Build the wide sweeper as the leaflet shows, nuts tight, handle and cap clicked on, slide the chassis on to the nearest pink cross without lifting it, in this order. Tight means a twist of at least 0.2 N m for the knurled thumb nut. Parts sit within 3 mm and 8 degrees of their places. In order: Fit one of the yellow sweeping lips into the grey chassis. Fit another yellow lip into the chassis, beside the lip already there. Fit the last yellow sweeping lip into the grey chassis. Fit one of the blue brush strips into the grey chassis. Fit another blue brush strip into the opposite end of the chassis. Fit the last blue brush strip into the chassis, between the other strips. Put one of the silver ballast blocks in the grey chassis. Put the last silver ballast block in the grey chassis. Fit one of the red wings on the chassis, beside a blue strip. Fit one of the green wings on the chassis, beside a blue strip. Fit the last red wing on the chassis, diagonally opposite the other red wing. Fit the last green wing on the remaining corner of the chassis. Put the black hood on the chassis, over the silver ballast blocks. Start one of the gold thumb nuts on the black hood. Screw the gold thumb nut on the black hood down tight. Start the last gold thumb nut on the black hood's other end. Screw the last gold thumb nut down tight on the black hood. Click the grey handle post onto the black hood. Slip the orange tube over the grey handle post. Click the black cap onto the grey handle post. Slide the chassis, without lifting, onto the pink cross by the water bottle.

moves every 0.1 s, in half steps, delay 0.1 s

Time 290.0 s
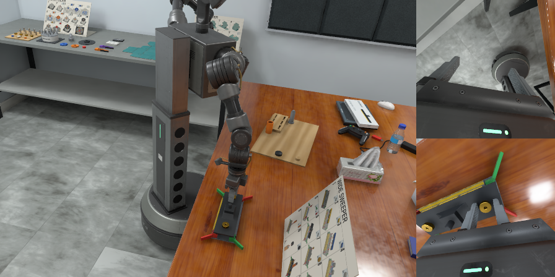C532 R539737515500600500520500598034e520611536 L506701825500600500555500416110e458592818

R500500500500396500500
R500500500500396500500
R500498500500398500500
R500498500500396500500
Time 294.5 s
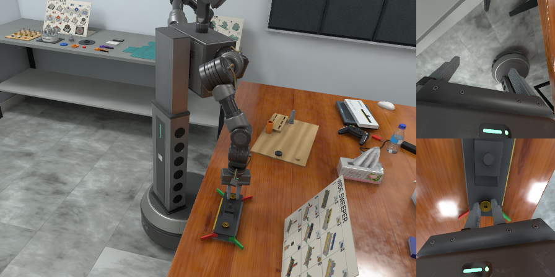C532 R539736515500600500400500505025e512615537 L505702825500600500555500416110e458592818

R500510500500600500500e499508498
R500510500502596499500e499510498
R500510500502592499500e497508499
R500510500502592499500e499508498
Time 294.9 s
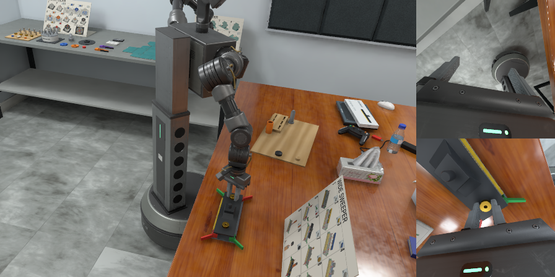C532 R539736515500600499428500570025e511615537 L506702825500600500555500416110e458592818

R500510500501592502500e501510497
R500510500501592502500e499508498
R500510500502592499500e504506498
R500510500502592499500e499510498
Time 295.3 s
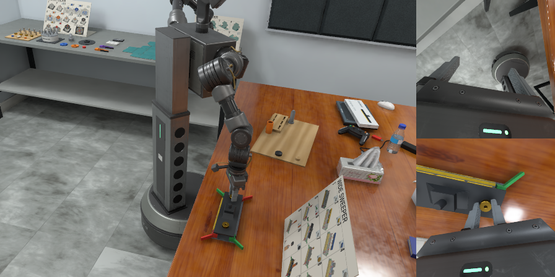C532 R539737515500600500488500599025e511615537 L505702825500600500555500416110e458592818

R500510500500592500500e499508498
R500508500500592500500e499508498
R500508500500592500500e504504498
R500508500500592500500e497508499
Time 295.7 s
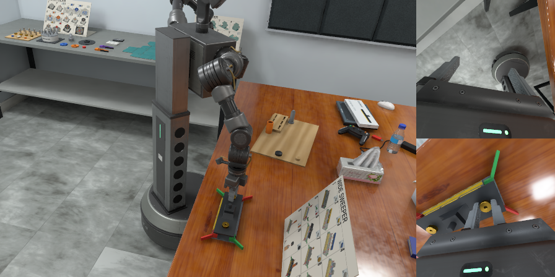C532 R539737515500600500552500585025e511616537 L505701825500600500555500416110e458592818

R500508500502594499500
R500508500502594499500
R500508500500588500500
R500506500500556500500e489512501
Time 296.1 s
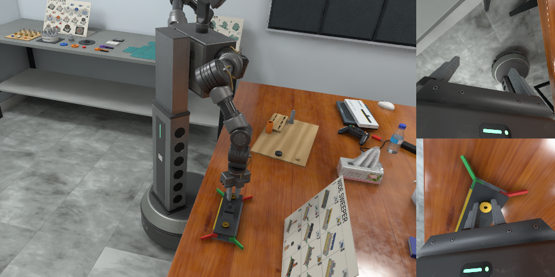C532 R539737515500600500594500535025e509618538 L506701825500600500555500416110e458592818

hold
hold
hold
hold
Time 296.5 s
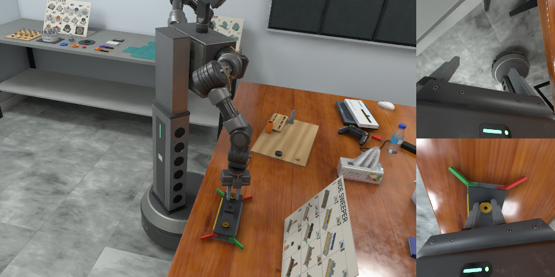C532 R539738515500600500599500511025e507619538 L506701825500600500555500416110e458592818

R500502500500502500511
hold
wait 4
R500500500
R500494500e502492499 L500494500e502492499
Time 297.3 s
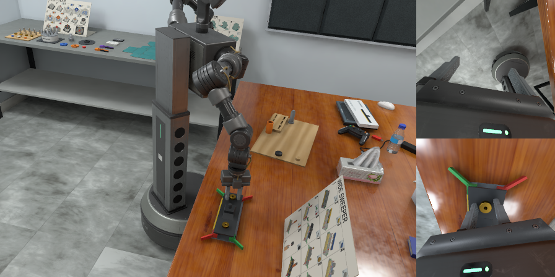C532 R539738515500600500599500510036e507619538 L506701825500600500555500416110e458592818

R500480500e502480499 L500480500e502480499
R500466500e502466499 L500466500e500466500
R500456500e500456500 L500456500e499456498
R500446500e499448503 L500446500e496452496
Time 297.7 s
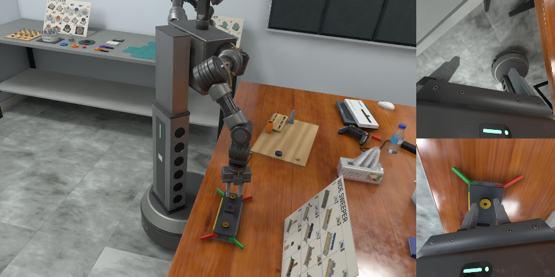C532 R539731515500600500599500510036e507612538 L506694825500600500555500416110e458586818

R500452500e498454501 L500452500e496456497
R499458498e500458500 L500458500e500458500
R500462500e502460499 L500462500e501460502
R500458500e500458500 L500458500e500458500
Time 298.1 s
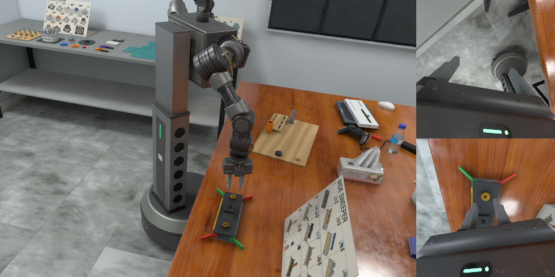C532 R539721515500600500599500510036e507602538 L506684825500600500555500416110e457576817

R500460500e500460500 L500460500e500458500
R500460500e500462500 L500460500e500460500
R500460500e500460500 L500460500e500460500
R500460500e500460500 L500460500e500460500
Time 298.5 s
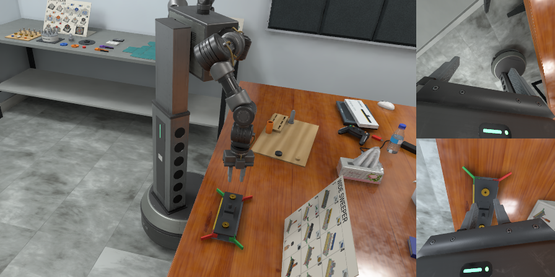C532 R539713515500600500599500510036e507596538 L506677825500600500555500416110e457569817

R500466500e501466497 L500468500e504464503
R500480500e501478497 L500480500e505474506
hold
hold
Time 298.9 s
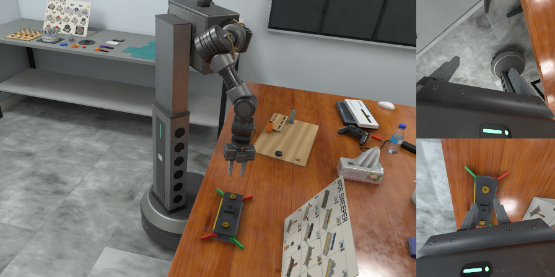C532 R539707515500600500599500510036e507588538 L506671825500600500555500416110e458561818

hold
hold
hold
R506498508500494500500
R515498517500486500500
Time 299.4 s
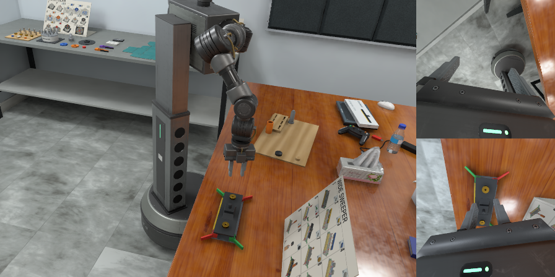C532 R539707515500600500599500510036e507589538 L506671825500600500555500417110e458562818

R529498530500478500500
R540496540500472500500
R547496548500466500500
R548496550500462500503
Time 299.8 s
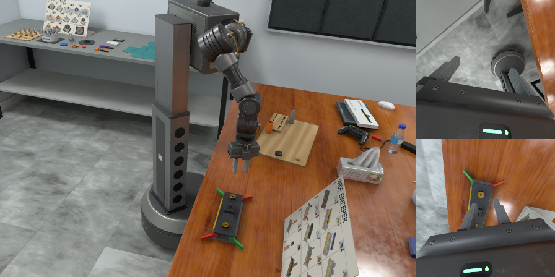C532 R546707522500600500596500528036e512587536 L506671825500600500555500416110e458562818

R550496551500462500500
R550496551503462501500
R551496553502462499500
R549498554500464500500
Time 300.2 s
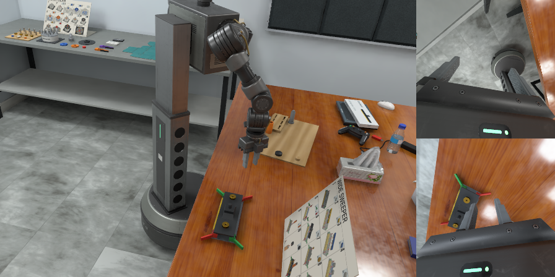C532 R557706533500600500584500555039e522585535 L506671825500600500555500416110e458562818

R551498553500464500500
R551498553500462500500
R551498553500462500500
R551498553500462500500
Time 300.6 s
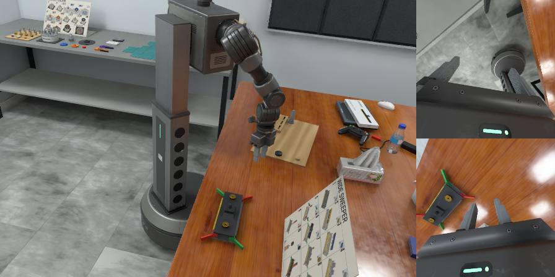C532 R566705543500600500568500573039e531586533 L506671825500600500555500416110e458562818

R549498554500464500500e557512498
R548498552500464500500e555516499
R551498553500462500500
R551500553500462500500
